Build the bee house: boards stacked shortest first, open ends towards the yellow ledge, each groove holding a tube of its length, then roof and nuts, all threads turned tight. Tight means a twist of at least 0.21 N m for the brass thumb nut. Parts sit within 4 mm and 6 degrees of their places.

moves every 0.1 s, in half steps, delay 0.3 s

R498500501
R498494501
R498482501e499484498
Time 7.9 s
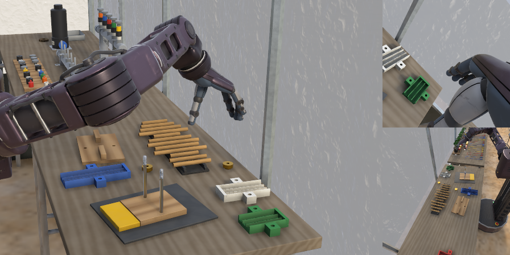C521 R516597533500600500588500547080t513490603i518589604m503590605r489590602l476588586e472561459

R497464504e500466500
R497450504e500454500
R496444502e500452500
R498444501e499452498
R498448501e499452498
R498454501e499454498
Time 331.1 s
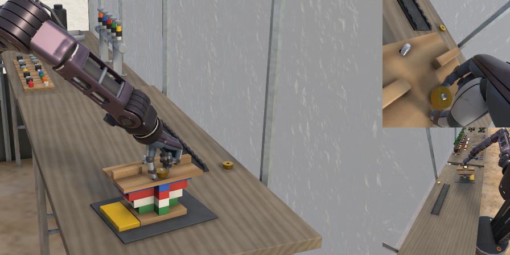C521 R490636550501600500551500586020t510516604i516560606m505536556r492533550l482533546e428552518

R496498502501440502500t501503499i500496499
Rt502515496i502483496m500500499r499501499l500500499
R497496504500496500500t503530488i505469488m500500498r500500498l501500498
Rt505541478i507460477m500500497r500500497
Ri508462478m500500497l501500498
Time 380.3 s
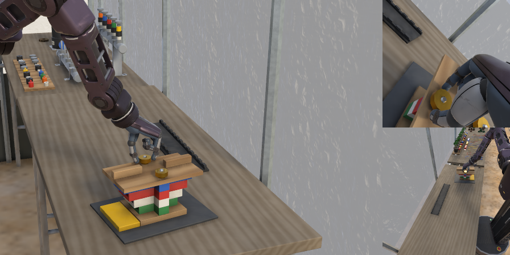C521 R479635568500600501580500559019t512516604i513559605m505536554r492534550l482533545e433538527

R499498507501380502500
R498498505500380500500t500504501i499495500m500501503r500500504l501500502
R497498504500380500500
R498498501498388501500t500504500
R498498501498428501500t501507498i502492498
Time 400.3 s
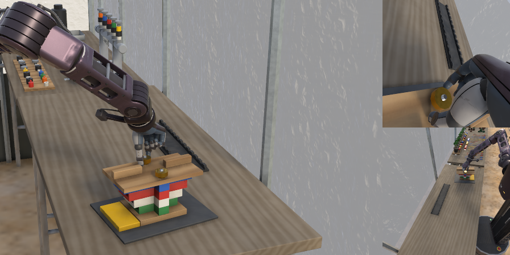C521 R479635568501600500516500599024t512513604i513564605m506536562r492534555l482532550e430554520

R498500501498488501500
hold
hold
hold
R499500503
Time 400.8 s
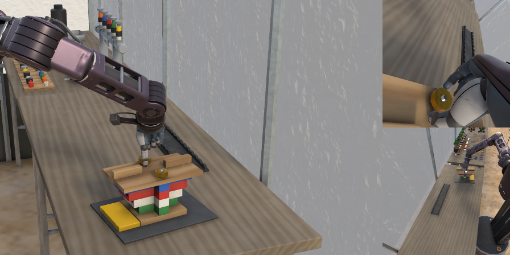C521 R479635568500600500489500599024t512513604i513564605m506536562r492534555l482532550e433558521

Rt500505500i500496500
hold
Ri500496500
Rt500503500i500496500
Rt500503500i500496500
Rt500503500i500496500
Rt500499500i500499500
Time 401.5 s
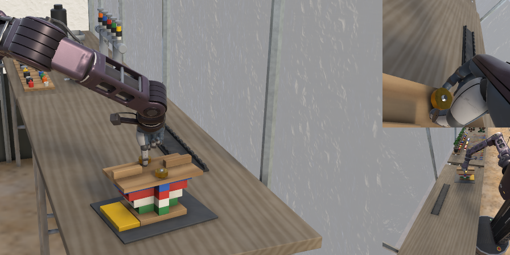C521 R479635568500600500489500599017t512518604i513559605m506536562r492534555l482532550e433558521

Rt501515496i502484495m500500499r500500499l500501499
Rt503531488i505469486m500500497r500500497l500500498
Rt506541479i508461477
R501498502500502500500m500500497l501500498
R499498503500510500500t507540479i507462477m500500497r500500498l501501498
R499498503500520500500r500500498
R499498503500526500500m500500497r500500498l500500498
R501498502500528500500
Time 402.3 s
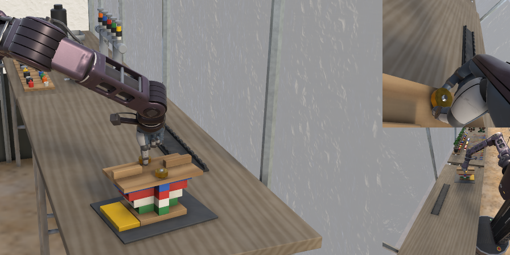C521 R479636568500600500491500600011t511522604i513556605m506536558r492534552l483533547e433557521

R501498502499528498500t509539479m500500497r500500498l500500498
R502498504499526498500
R501498502500518500500
Rm500501499r500501498l500501499
hold
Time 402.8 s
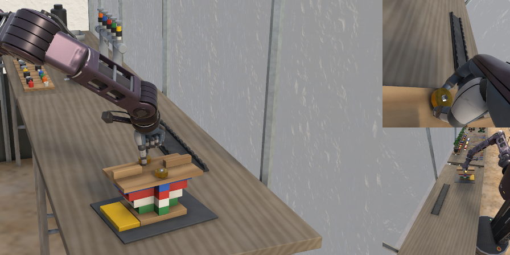C521 R479635568500600500514500599011t511522604i513556605m506536554r492534549l482533545e430553520

hold
R499498503499512498500
R499498503499526498500
R499498503500534500500
R499498503500534500500
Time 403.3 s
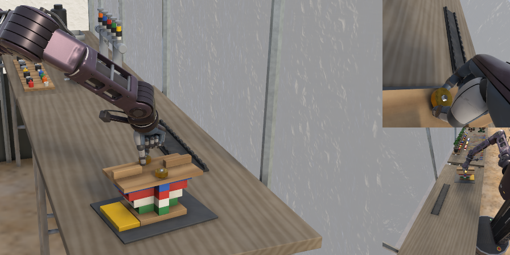C521 R479636568500600500519500598012t511522604i513556605m506537553r492535548l482534544e430552520

R501498502500534500500
R501498502500532500500t510539479r499501499l500501499
R501498502500520500500
hold
R499498503500502500500
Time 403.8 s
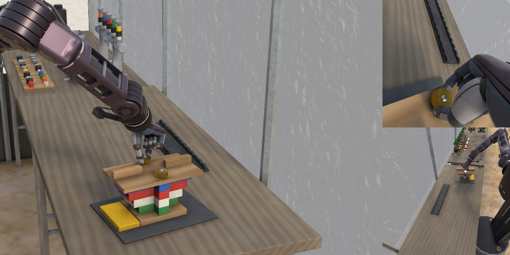C521 R479635568500600500545500589012t510522604i514556605m506537553r492535547l482535543e429547520

hold
hold
R499498503500514500500
R499498503500528500500
R499498503500538500500
R499498503500538500500
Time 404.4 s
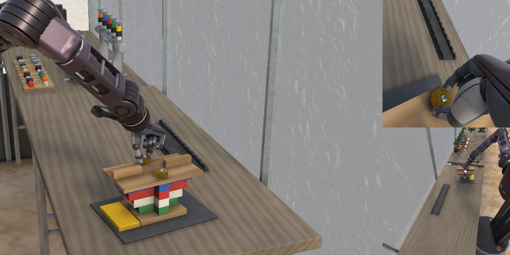C521 R479635568500600500549500587012t511522604i514556605m506537553r491536547l482535543e429546521

R499500503500538500500t511540478
R501500502498536501500
R501500502498524501500
hold
hold
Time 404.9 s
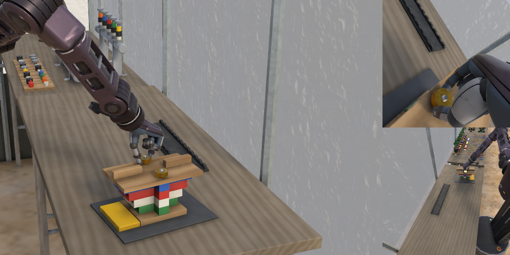C521 R479636568500600501572500569012t510522604i514556605m506537553r491536547l482535543e433538527

hold
R499498503499512498500e509490514
R498498501499524498500
R498498501500530500500
R499500503500530500500t513540478i507462478
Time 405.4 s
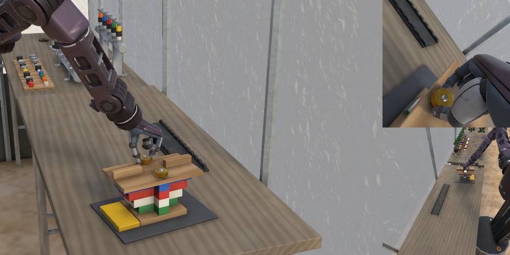C521 R479636568500600500577500564012t510522604i514556605m506537553r491536547l482535543e434536529

R498500501500528500500
R498498501500528500500e518488525
R500498500500520500500
hold
Rt514540477
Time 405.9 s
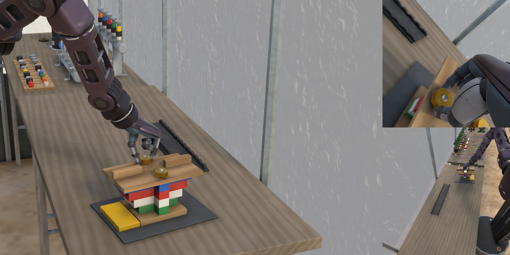C521 R479636568500600500589500545012t509522604i514557605m506537553r491536547l482535543e438533534

Rt505536479
hold
R501498497500506500500t502535481
R500498500500514500500
R500498500500522500500
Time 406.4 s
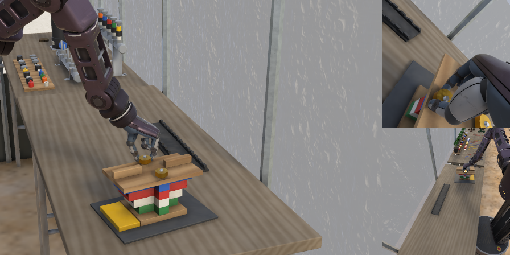C521 R478636569500600500592500540008t520526603i513556605m506537553r491536547l482535543e439532536

R502498499499524498500
R501498497497520499500
hold
Rt499532481i509460475
Rt496512493i507470480
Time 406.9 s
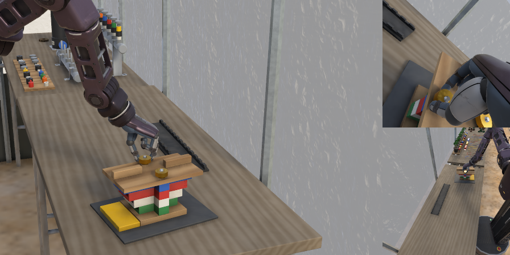C521 R478636569500600500596500528009t517525603i513556605m506537553r491536547l482535543e441531538

Rt494508496i505477484m500501500
hold
R492492497500500500500i505477483
R494484496t494509495i506476482
R492484497
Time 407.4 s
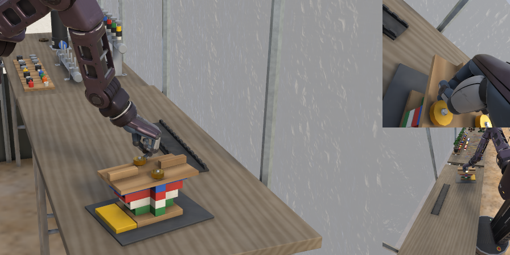C521 R479636569501600500597500525000t523552593i515538600m506538553r491536547l482535543e441531539

hold
Rt494502499i504482486m500500498r500501498l500501499
R496498500500500500500t493495504i502489492
Rt492489507i500496496l500501499
Rt491483509i498505500m500501498r500501498l500501499
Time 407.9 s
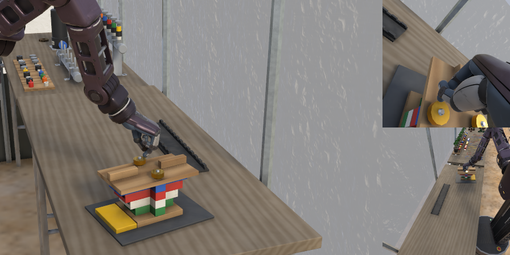C521 R479634569501600500597499525000t523552594i515539601m506538553r491536546l482536542e440530539

Rt491479509i497510503m500501499r500501500l500500499
Rm500499502r500499502l501498502
Rt492481507m500498504r500499504l501498503
Rt495488504i498504501m500499502r500499502l501499502
Rt496487503i498506501m500500502r500500501l500500501
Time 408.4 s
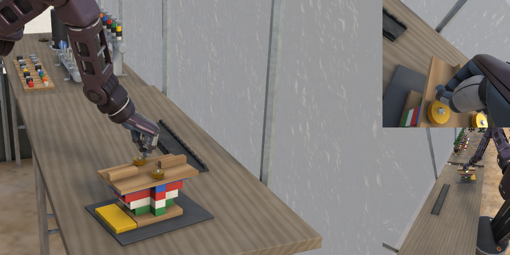C521 R479634569501600500597499524000t521539601i514546602m506539551r491537545l481536541e440530539

Rt495480503i497513501m499499506r500498505l501498505
Rt494476503i497517501m499499508r500499504l500499503
Rt493475503i498513500l500499505
Rt492473502i499507500m500500504r500500502
Rt491470502i500502500l501499502
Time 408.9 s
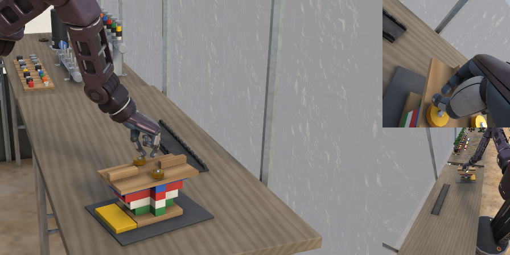C521 R480633569501600500597499524002t519533602i512561605m505536558r492534551l482533547e440529539

Rt490468501i501500500r500500502l501500501
Rt489466501r500500502
Rt488464500i501499500l500500501
Rt491472498
Rt498494500i500499501
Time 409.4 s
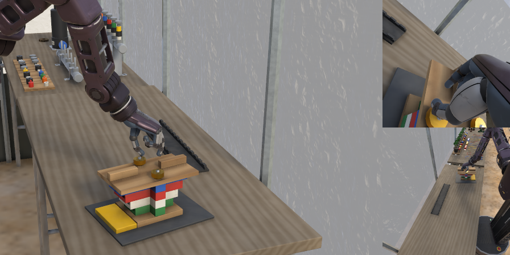C521 R480633570501600500597499524021t514518603i512567605m505536562r492534554l482533550e440529540

Rt504513502i500499501
Rt506518502
R499498503t505514501
hold
Rt502506500
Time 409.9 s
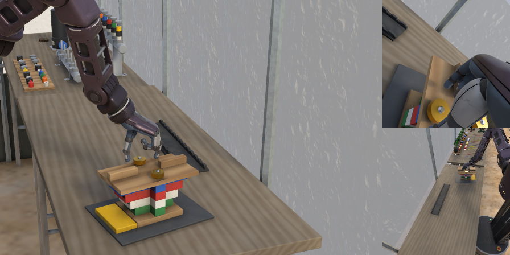C521 R479634569501600500597500524033t510506604i512566606m505536562r492534555l482533550e440530539

hold
R501498502500498500500t501506500
R498498501500494500500t501507500
R498496501500490500500
R497496499500486500500t501508500
R497496499500484500500
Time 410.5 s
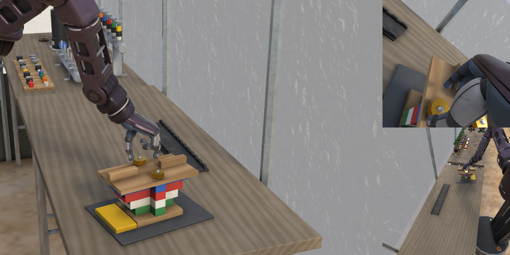C521 R478634569500600500597500525029t512509605i512566606m505536562r492534555l482533550e440529539

R496496497500484500500
R496496497500484500500t500506499
R495496498500484500500
R495496498500484500500t499502499
R494496496500484500500t499498500
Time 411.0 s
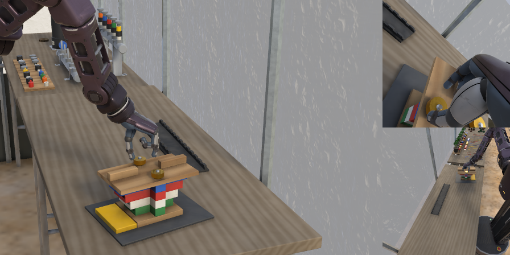C521 R478633568500600500593500537023t514515605i512566606m505536562r492534555l482533550e437529535

R494496496500484500500t499495501
R492500497498484501500
R495506498498486501500t500497500
R496518502
R499522503500496500500
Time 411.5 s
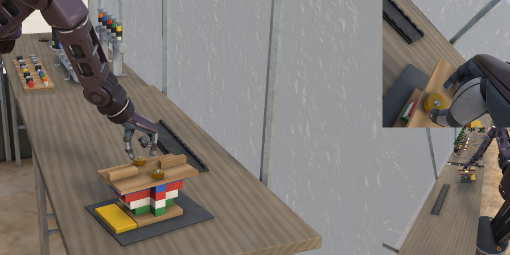C521 R477632567500600500587499549023t513515605i512566606m505536562r492534555l482533550e433530531

R498516501
hold
hold
hold
hold
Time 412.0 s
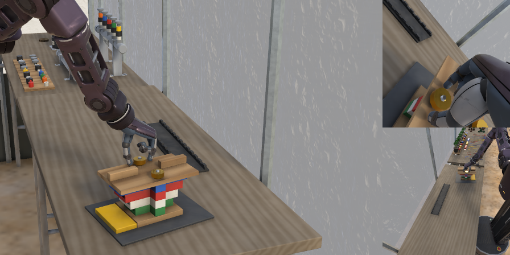C521 R476636566500600500584500554025t513513604i512566606m505536562r492534555l482533550e434534530

Rt500505500i500494500
hold
Rt500505500i500494500
Rt500504500i500494500
Rt500504500i500493500
Rt500504500i500498499
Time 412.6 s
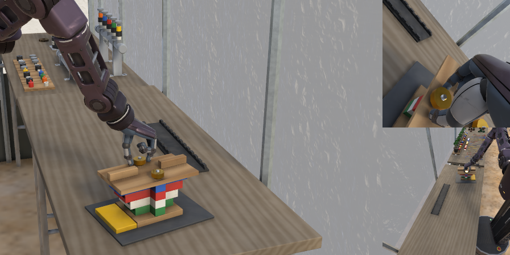C521 R476636566500600500584500554018t513518604i512560606m505536562r492534555l482533550e434534530

Rt501508498i502489497
Rt502524492i505474490m500500498r500500498l500500498
Rt505538482i508461479m500500497l501500498
Rt505540479i504460475r500500498
R498498505500502500500t506540479m500500497r500500498l501500498
R502498499500512500500t509539479m500500497r500500498
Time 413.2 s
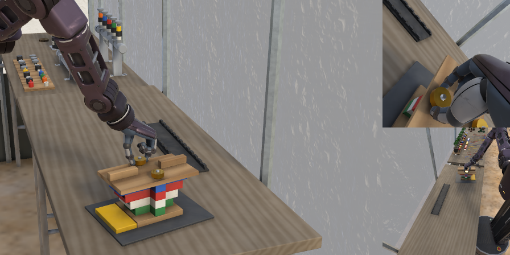C521 R476636566500600500584500554011t512522604i521555605m505536560r492534553l482533549e434534530

R504498498500524500500t512539478i506462476r500500498l500500498
R503498496499530498500m500500497r500500498l500500498e518486525
R504498498499530498500
R503498496499522498500t514539478m500500498r500500498l500501498
hold
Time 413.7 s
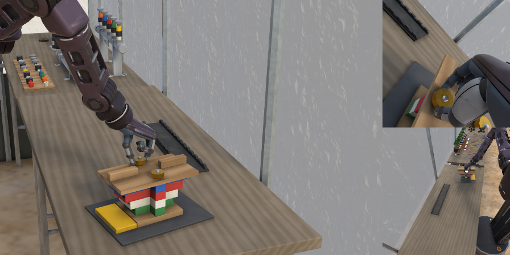C521 R476636567500600500590500544011t507522603i515555605m505536556r492534551l482533546e436533532

Rt517540478i506462477m500501498r500501498l500501498
hold
Rt518540477l500501499
R500500500500500500500
Rt519540477r499501499l500501499
hold
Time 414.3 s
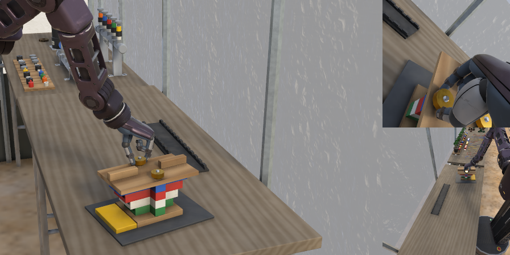C521 R476636567500600500593500536011t505523603i515555605m505537553r492535548l482534544e437532534

Rt508536479i507463477
Rt495524486i508463476
R490496494t493504501i505477484r500501500
Ri504480487
Rt497502501i504480485m500501500
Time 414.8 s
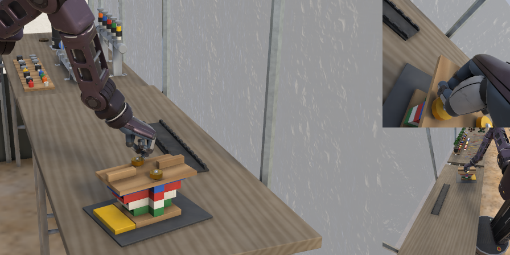C521 R477636568500600501593500536000t525554588i516535597m505537553r491536547l482535543e437532534

R495498494t495497503i502485489m500500501r500500501l500499501
R498498490498502501500t493482510i498505499m500500502r500500503l501498502
Rt491464514i496525504m500498507r500498506l501499503
Rt492462513i495531504m500499505r500498507l501499506
Rt493467509i496527504l500499505
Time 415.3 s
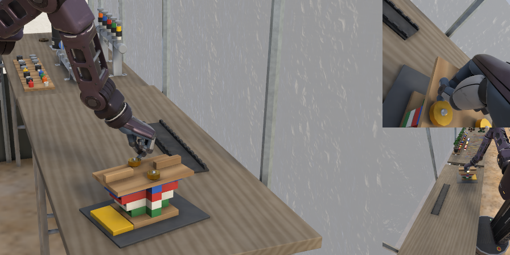C521 R476636568500600501593500536000t525553591i516537600m505538553r491536548l481535543e437532534

Rt492467506i498512501m500500502r500499503
Rt490464504i499502500m500500504
Rt488461502i500499500
Rt486459500i501498500
Rt485459500
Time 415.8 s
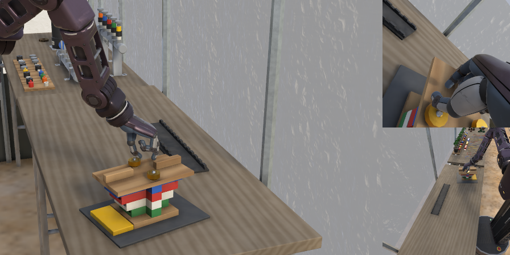C521 R478635567500600500594500535005t522534602i511568604m505536560r491534555l482533549e437531535

Rt485460500
Rt484464500
Rt484470498i501499501
Rt485474497
Rt485477497
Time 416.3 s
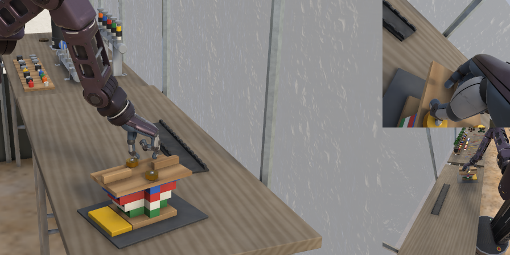C521 R477634568500600500594500535015t518523603i512567604m505536563r491534555l482533549e437531535

Rt485478498
Rt486480499
Rt486482499
Rt485482499
Rt485482499
hold
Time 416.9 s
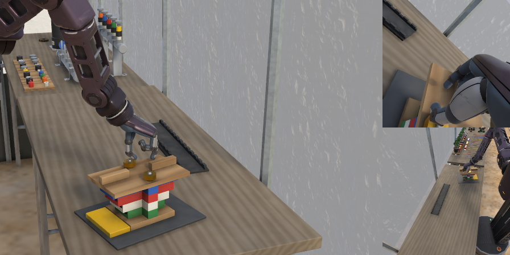C521 R477635568500600500594500535015t516523601i513566605m505536563r491534555l482533549e437531535

Rt485482500
Rt484482500
hold
hold
Rt484482500
hold
hold
Rt483482500
hold
hold
hold
hold
hold
hold
Rt483482499
hold
hold
Rt483482500
hold
hold
Rt483483500
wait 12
R494492487
R494474487t482482500
R502460481499484498500
R509456476499462498500t489488499
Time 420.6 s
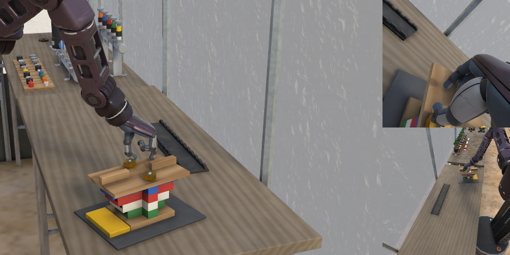C521 R477635568500600500594500535015t514523600i513566605m505536563r491534555l482533549e437531535

R518470472500442500500t509502503
R521486466500434500500t514506504
R524498462500430500500t513506504
R524500462500428500500
R525498464498428501500
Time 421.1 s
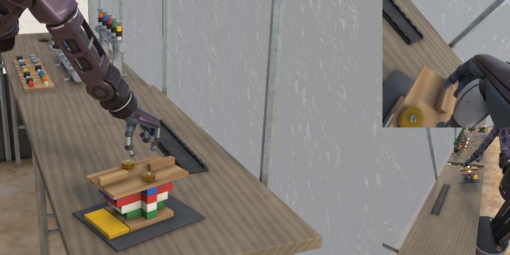C521 R479627561500600500578500563028t506510603i513566605m505536563r491534556l482533549e425533524

R524498467500428500500
R523510469500434500500
R520526473500440500500
R513538481498458501500
R505540491
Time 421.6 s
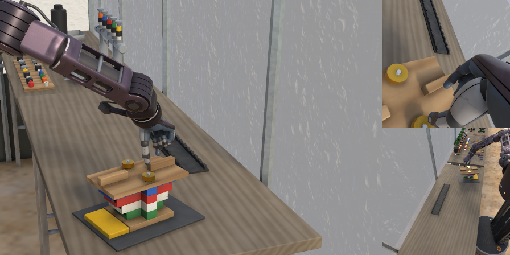C521 R486628551501600501529499596025t512513605i513566605m505536563r491534556l482533549e424552516

R499530498
hold
hold
R499500503500500500500
hold
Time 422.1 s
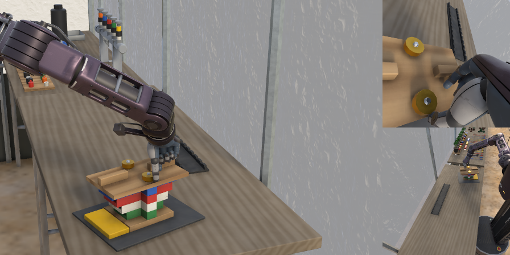C521 R487635549500600500511500599025t512513605i513566605m505536563r491534556l482533549e430559519

hold
R495500494500498500500
R491498485500494500500
R487498482500490500500
R482498486500490500500
R481500493500490500500
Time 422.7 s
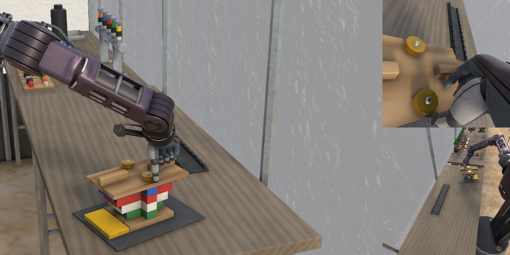C521 R487636548500600500510500600025t512513605i513566605m505536563r491534556l482533549e430559519

R479500499500492500500
R486500502500494500500
hold
hold
hold
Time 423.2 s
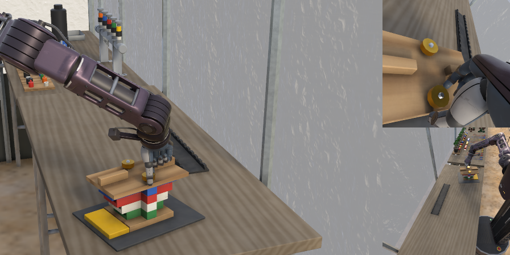C521 R483636545500600500502500600025t512513605i513566605m505536563r491534556l482533549e429558518

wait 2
Rt500504500i500495500
hold
Rt500504500i500495500
R498498501t500504500i500495500
Rt500504500i500495500
Rt500505500i500495500
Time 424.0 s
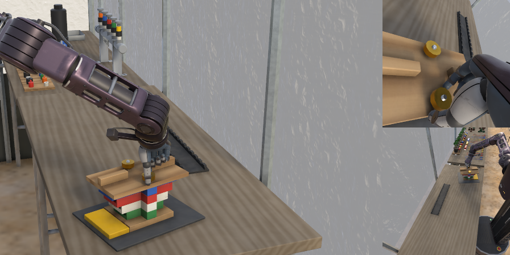C521 R483636545500600500501500600020t512516605i513562605m505536563r491534556l482533549e429558518

Rt500502500i500499500
Rt501516496i502483495m500500499r500500499
Rt503532487i505468485m500500497r500500497l501501498
Rt506542477i508459475
R499498503500502500500t506540478m500500497
R501498502500514500500t508540478i507460476m500500497r500500498l500500498
R502498504500526500500r500500498
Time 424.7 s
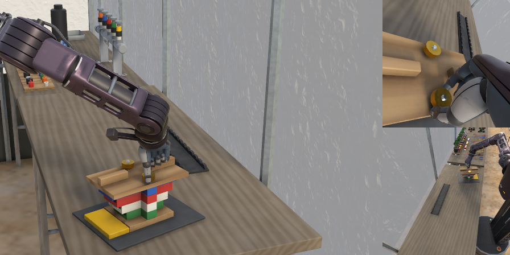C521 R482636545500600501501499600012t511521604i514557605m505536561r491534554l482533548e429558518

R500498504498532501500i507459475m500500497r500500498l500500498
R500498504498534501500
R500498504500536500500m500500497r500500498l500501498
R501498502499534498500e481490491
R502498504499522498500
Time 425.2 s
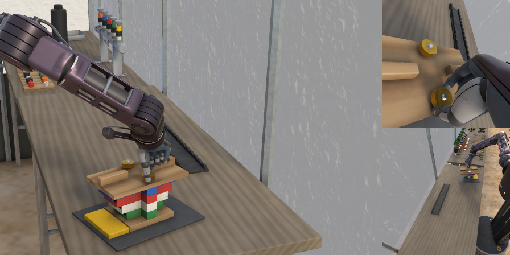C521 R482636545500600500517500598011t510523604i514557605m505536557r492534551l482534546e426555517

Rt510540478m500501498r500501498l500501498
R502498504
hold
hold
R499498503500514500500
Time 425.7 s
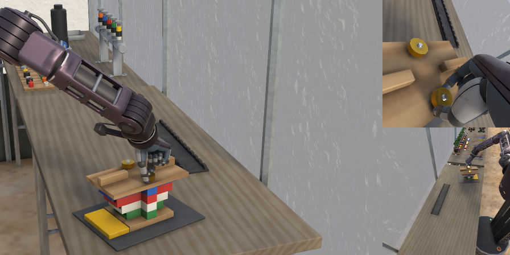C521 R482636545500600500535500594012t510523604i514557605m505537553r492534548l482535543e423553516

R499498503500526500500i507459476r500501499
R499498503500534500500
R499498503500534500500
R501498502500536500500
R501498502500534500500
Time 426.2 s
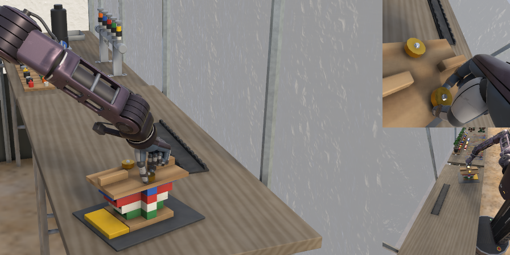C521 R482636545500600500545500589012t511523604i514557605m505537553r492535547l482535542e422551515

R501498502500522500500t511540478i508459476r500501500
hold
hold
hold
hold
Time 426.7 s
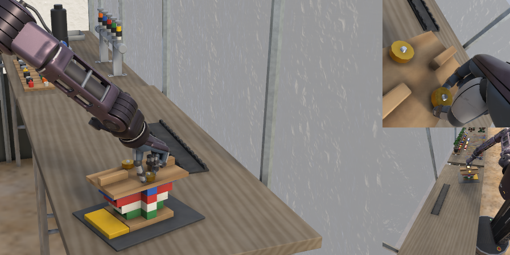C521 R482636545500600500565500576012t511523604i513557605m505537553r492536547l482535542e420548516

R500498504498510501500
R500498504498518501500
R499498503500524500500
R499498503500524500500
R499498503500516500500
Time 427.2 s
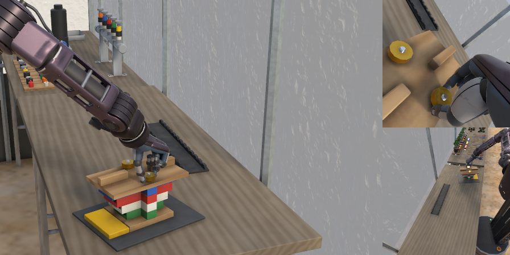C521 R482636545500600500567500574012t512522604i513557605m505537553r492536547l482535542e421547516

hold
hold
Rt508532486i506467485
Rt503512497i502488497
Rt500499500i500501500
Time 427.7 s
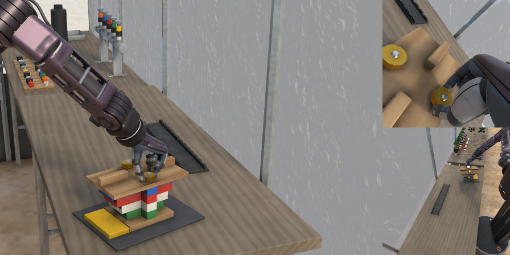C521 R482636545500600500576500565012t512523604i513557605m505537553r492536547l482535542e421545517

Rt500497500i500503500
Rt500496500i500505500
Rt501491500i500508500m500499504r500499504l500499503
Rt501493500m500498506r500499503l500499502
Rt501497500i500501500m500499507r500498506l501498505
R501500502500496500500m500500505r500500503l500499502
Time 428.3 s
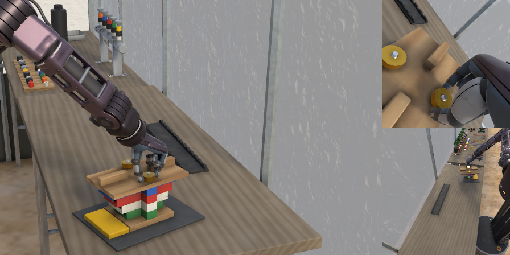C521 R482635545500600500576500565019t512518604i513562605m505537553r492536547l482535542e421545517

R501500502500472500500m500501504r500500503l501498503
R502500504500444500500t500501500r500500502l501499502
R500498504500426500500
R499498503500424500500r500500502l500500501
R499498503500424500500r500500501l500500501
